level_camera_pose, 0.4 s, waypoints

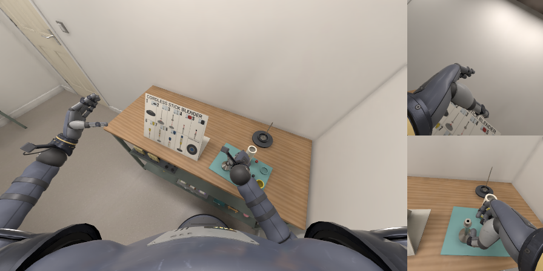R 148 660 319, -28 89 35, 78 0 63, 18, tips 17 24 106, 17 70 108, 7 44 74, -10 40 66, -21 39 59. L -388 374 377, 90 -6 44, 42 43 -80, 96, tips 15 12 123, 21 -106 124, 4 -106 125, -13 -107 122, -28 -104 102. Camera 810, 0 82 57, 100 0 0
R537665330472589535578500563018t500500500i500500500m500500500r500500500l500500500 L403594344590494544542543420096t500500500i500500500m500500500r500500500l500500500

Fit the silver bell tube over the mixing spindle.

R534674334471589535578500563012t501505500i501494500m500500499
